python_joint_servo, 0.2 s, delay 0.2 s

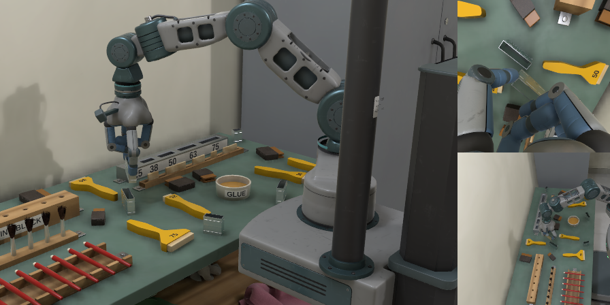R joints 60 -87 43 68 2 68 60, 577 77 95, 1 -1 -100, 83 -56 1, 73, tips 0 -46 158, -15 0 128, 0 47 159, 23 0 97. Torso joints 570. Base. Camera -535 1012 615, 62 -72 -33, -75 -66 2
arm.servo_j([1.043, -1.524, 0.752, 1.195, 0.032, 1.188, 1.040])
arm.gripper.move(0.073)
arm.move_thumb(0.000, -0.046, 0.158)
arm.move_index(-0.015, 0.000, 0.128)
arm.move_middle(0.000, 0.047, 0.159)
arm.move_ring(0.023, 0.000, 0.097)
torso.move(0.570)
base.move(0.000, 0.000, 0.000)

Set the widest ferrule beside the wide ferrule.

arm.servo_j([1.153, -1.609, 0.777, 1.336, 0.027, 1.023, 1.196])
arm.gripper.move(0.059)
arm.move_thumb(0.000, -0.032, 0.155)
arm.move_index(-0.018, 0.000, 0.125)
arm.move_middle(0.000, 0.028, 0.154)
arm.move_ring(0.024, 0.000, 0.098)
